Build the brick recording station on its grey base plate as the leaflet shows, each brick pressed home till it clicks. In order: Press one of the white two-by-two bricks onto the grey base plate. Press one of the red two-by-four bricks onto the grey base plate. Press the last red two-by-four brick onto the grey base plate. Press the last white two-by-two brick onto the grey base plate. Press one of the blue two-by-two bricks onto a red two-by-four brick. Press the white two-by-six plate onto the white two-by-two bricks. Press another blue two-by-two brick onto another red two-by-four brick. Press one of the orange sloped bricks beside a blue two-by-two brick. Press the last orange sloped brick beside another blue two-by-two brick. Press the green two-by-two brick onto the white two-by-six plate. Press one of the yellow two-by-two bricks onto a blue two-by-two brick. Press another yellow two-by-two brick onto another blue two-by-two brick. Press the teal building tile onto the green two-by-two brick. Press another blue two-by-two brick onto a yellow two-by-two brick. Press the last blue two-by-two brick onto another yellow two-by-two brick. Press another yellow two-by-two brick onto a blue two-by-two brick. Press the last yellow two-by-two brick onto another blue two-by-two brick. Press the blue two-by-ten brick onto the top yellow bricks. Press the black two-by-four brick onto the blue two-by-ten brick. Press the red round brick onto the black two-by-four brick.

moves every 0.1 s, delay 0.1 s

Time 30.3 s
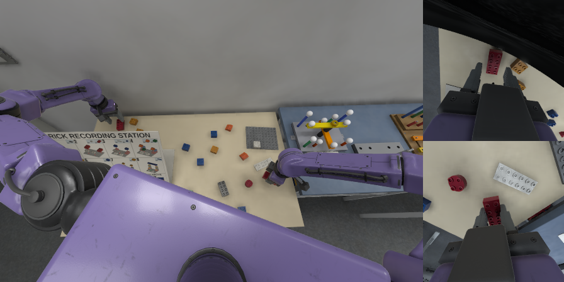C564 R566679292500600500558500581030e619568259 L378678364500600500597500522050e382573297 E520564

R518497567501533501500
R518498567501533500500e483508521
R518498568501533500500e480511522
R518498567501533500500e477513523
R519499567501533500500e474517524
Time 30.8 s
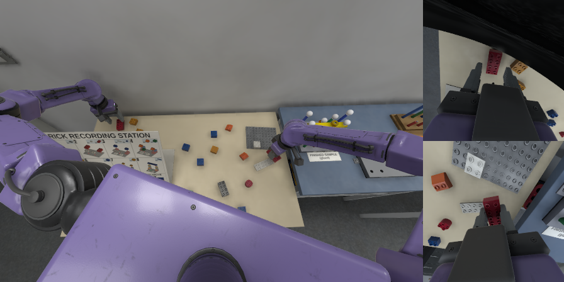C564 R574678319500600500588500547030e613570267 L378678364500600500597500522050e382573297 E520564

R518500566501532500500
R517504562500530500500
R515508555500527500500
R511512541501520500500
R507514526501513499500
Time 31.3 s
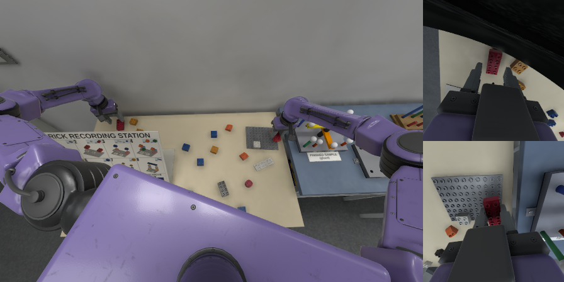C564 R581679344499600499600501506030e600578277 L378678364500600500597500522050e382573297 E520564

R504512513
R502507505
hold
hold
hold
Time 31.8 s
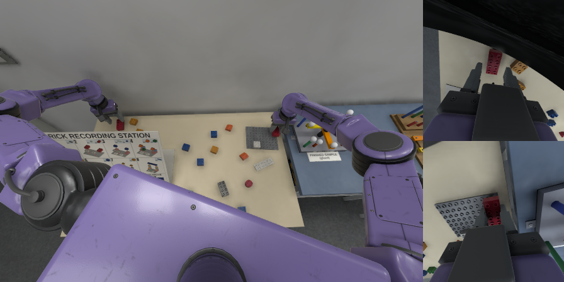C564 R582682351500600500600500494030e593584280 L378678364500600500597500522050e382573297 E520564

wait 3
R500503500
R499507500
R499508500
R500508500
R500508500
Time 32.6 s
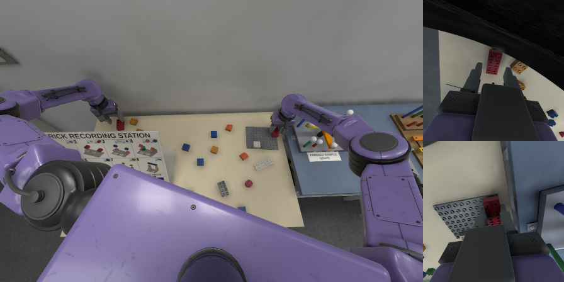C564 R582684351500600500600500494030e592585280 L378678364500600500597500522050e382573297 E520564

R500509500
R500513500
R500518499
R500519499
hold
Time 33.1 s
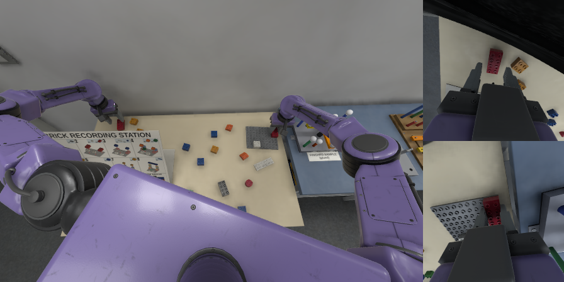C564 R583687353500600501600500494030e591588282 L378678365500600500597500522050e383573299 E520564

hold
hold
hold
R500508499
R500501499499500501514
R500499499e507498497
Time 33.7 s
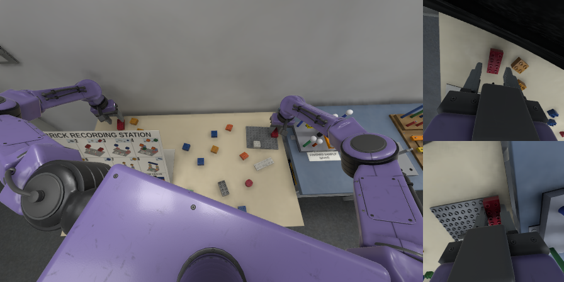C564 R583687353500600501600500494031e591588282 L378678364500600500597500522050e383573298 E520564

hold
hold
hold
hold
hold
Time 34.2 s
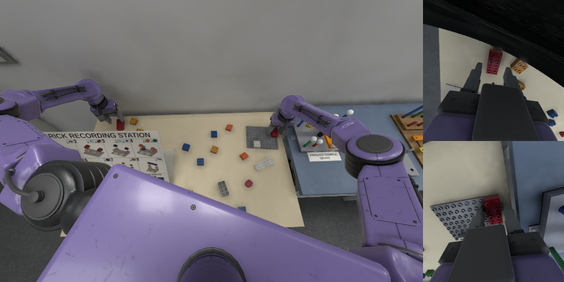C564 R582686351500600500600500494044e592588280 L378678364500600500597500522050e382573297 E520564

hold
hold
R500492499 L500504499
R499484497 L500510499
R494474489499503500500 L500518500
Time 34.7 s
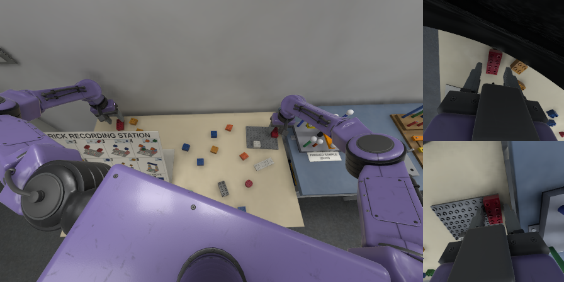C564 R582685351500600500600500494044e592587280 L378679364500600500597500523050e382573297 E520564

R488468477498506500506 L501523501
R480472461497511500500 L500523501
R473480447495514501500e526461486 L500519500
R469490438494516501500e521470487 L500512499
R466497434493517502500
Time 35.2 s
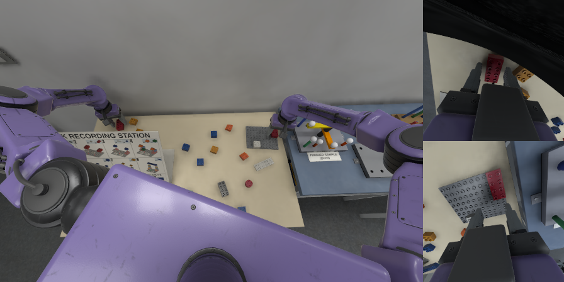C564 R576675339499600497598500482050e601573277 L378687364500600500597500522050e387574303 E520564

R465502433493517502500
R465504433493518502500e508483493 L501500501501500500460
R464505434494518503500 L500500501500500500460
R464505434494518503500 L500500500500500500462
R462505436494517503500e498488500
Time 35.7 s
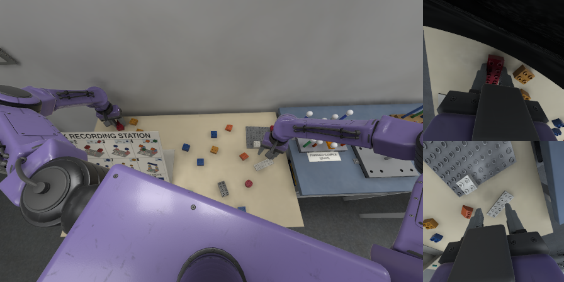C564 R562676313495599490591500459050e606565273 L378688364500600500597500522030e387575305 E520564

R460504437494516503500e494491503
R457504439495516503500e489493507
R454503442496515503500e484494511
R451503445496514503500e478497515
R448502448496513503500e472500518
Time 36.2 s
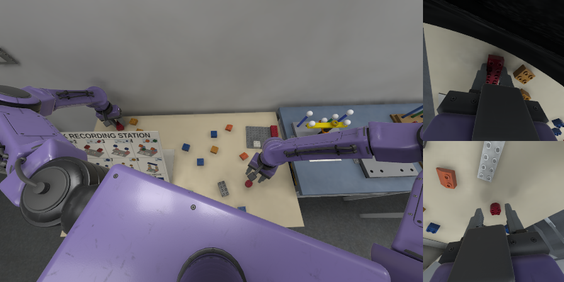C564 R545678289489598486580500440050e603560275 L378688364500600500597500522030e387575304 E520564

R445502451496512503500e467504520
R443501454497512503500e462506521
R440501458498511503500e458511521
R438500462498510502500e456518519
R435500466499508502500
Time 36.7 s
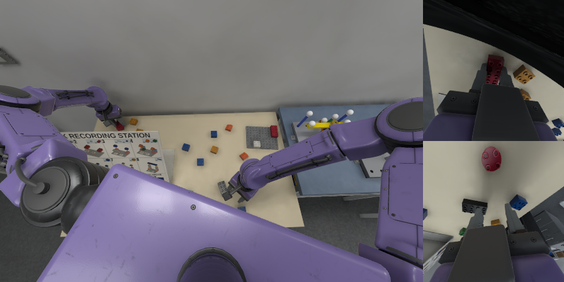C564 R522678270483597484569500428050e589561283 L378688364500600500597500522030e387575304 E520564

R436500471499507501500
R444499477499505501500e461521511
R455498484500504501500e491544501
R463498488e525581485
R468499491500502501500e542615463
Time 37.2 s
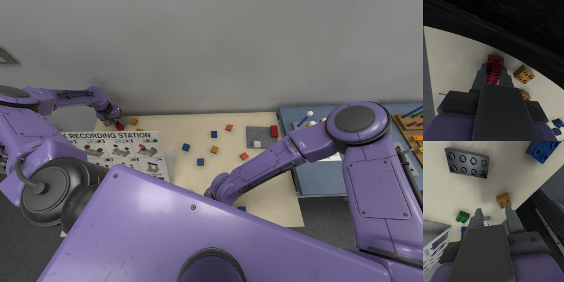C564 R500678260481597484564500423050e574571289 L378688364500600500597500522030e388574304 E520564

R471500493500502501500e535631440
R472501494500503500500e514628423
R471502494501503499500e491611417
R471502494e474585425
R473502494501502498500e468558441
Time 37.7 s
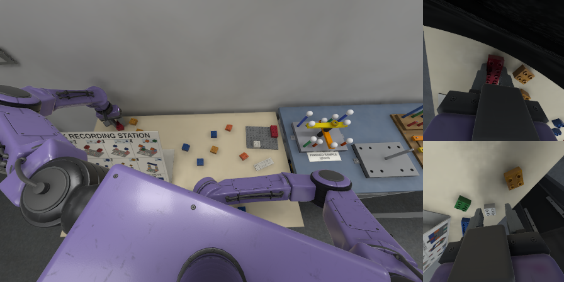C564 R486677257479597484562500421050e582617268 L378688364500600500597500522030e387574304 E520564

R479501495e472535459
R487501497e482518477
R494500499
hold
hold
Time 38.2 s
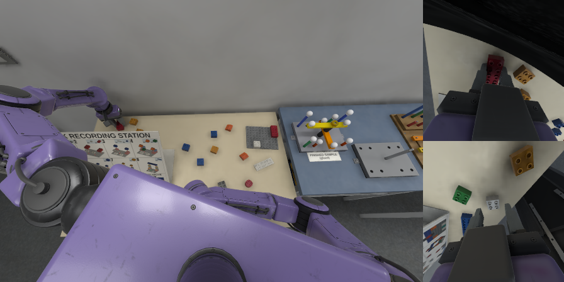C564 R479678256480597485560500420050e573633251 L378688364500600500597500522030e387574305 E520564

hold
L501492500
L503483500
L515473499500501500500
L529469498500502500500
L547472497500503500500
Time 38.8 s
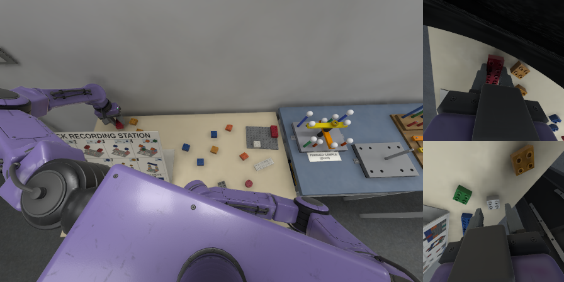C564 R479678256480597485561500420050e573633251 L380683364500600500598500522030e385573301 E520564

R500500500 L560480497500503500500
L568488496500503500500
L572494496500503500500e508493514
L573498496500503500500e513491521
L574500495500503500500e519491527
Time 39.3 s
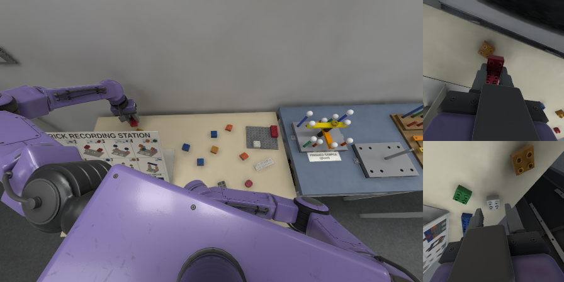C564 R479678256480597485561500420050e573633251 L405676363500600500598500518030e383570298 E520564

L574500495500504499500
L574501494500504499500
L574500495500504499500
L574500495e537492535
L574500495500503500500
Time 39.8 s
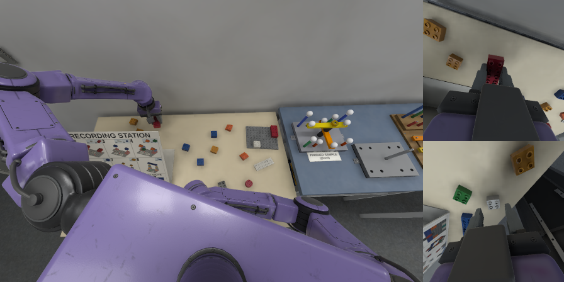C564 R479678256480597485561500420050e573633251 L434676361500600500599500513030e393566311 E520564

L574500495500503499500
L574501495500504499500
L574500495500504499500e551498528
L574500495500504500500e553501525
L574500495500503500500e553503521
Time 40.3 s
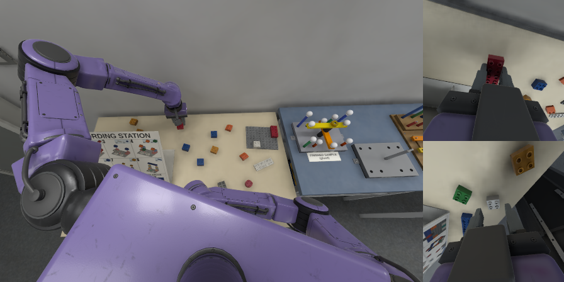C564 R479678256480597485561500420050e573633251 L464677359500600500600500508030e412564324 E520564

L573500495500503500500e554506518
L573501495500503499500
L574500495500504499500
L574500495500504499500
L574500495500504499500e557514504
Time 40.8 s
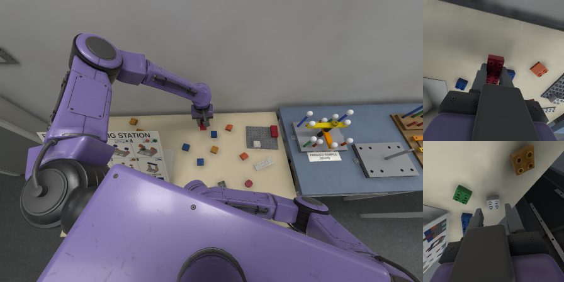C564 R479678256480597485561500420050e573633251 L493677357500600500600500504030e434565332 E520564

L574500495500503499500e556516500
L574500495500503500500e558519495
L574500495500503500500e559521491
L574501495501504500500e560524486
L573502495501504499500
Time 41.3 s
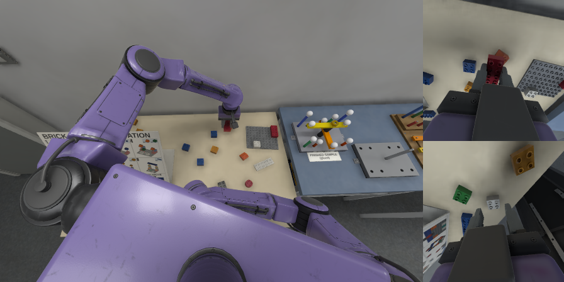C564 R479678256480597485561500420050e573633251 L523677356499600500600501499030e458572331 E520564

L569505495
L562509496500503499500
L546513497
L530515498
L515512500
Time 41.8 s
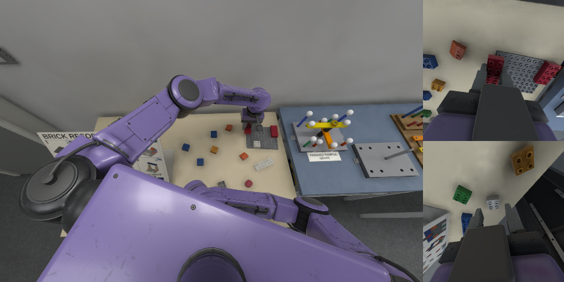C564 R479678256480597485561500420050e572633251 L548680354500600499600500495030e481584321 E520564

hold
hold
hold
hold
hold
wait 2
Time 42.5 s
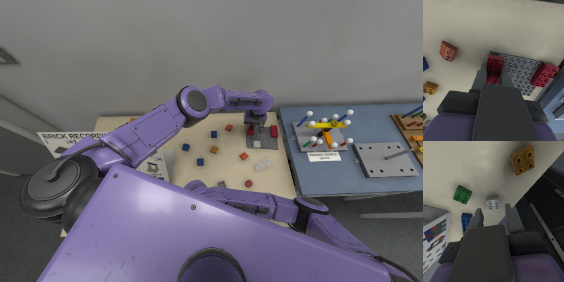C564 R479678256480597485561500420050e573633251 L550682354500600500600500495030e486589317 E520564

hold
L500504500
L501507500
L501508499
L501507500
L501507500
L500509500
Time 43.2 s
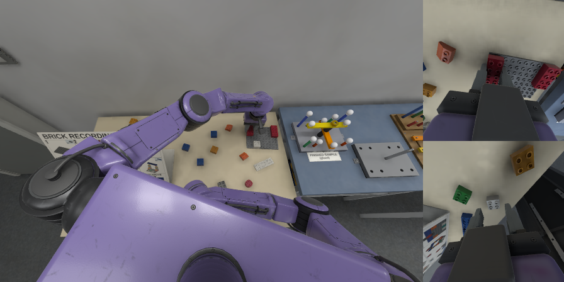C564 R479678256480597485561500420050e573633251 L551685354500600500600500495030e487591315 E520564

L500513500
L500517500
L500519500
L500516500500501500500
hold
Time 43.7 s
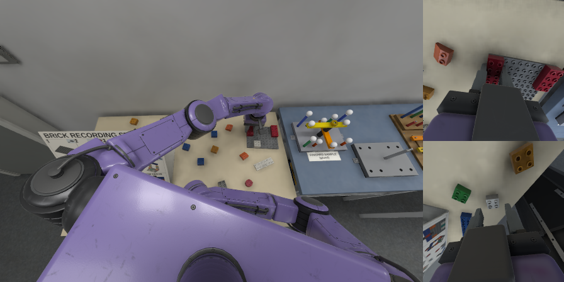C564 R479678256481597486561500420050e573633253 L552687355500600500600500495030e491595312 E520564

hold
hold
L499508499
L499501499500501500514
L499499499
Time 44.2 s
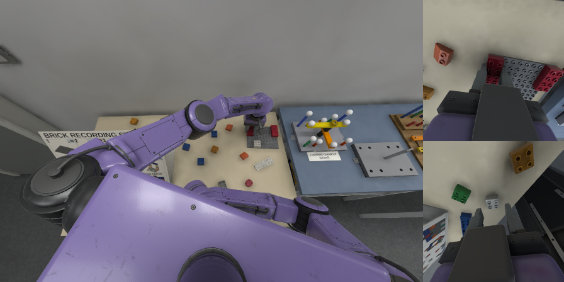C564 R479678256480597486561500420050e573633252 L551686355500600500600500495030e491595312 E520564

hold
L499496500500500500500
hold
hold
hold
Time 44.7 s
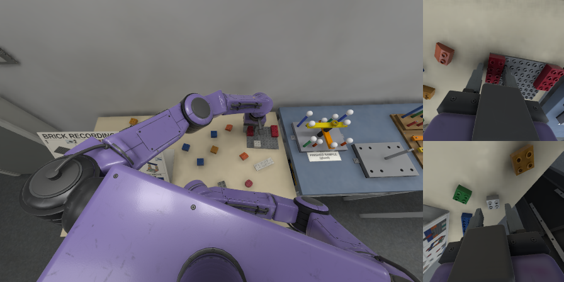C564 R479678256480597485561500420050e573633252 L551686354500600500600500494044e488592314 E520564

hold
R499505499500501500500 L499493500
R497510497500503500500 L496485499500500500506
R496517496500504500500 L485477500500499500500e474471527
R495521496500505500500 L471473500e461462534
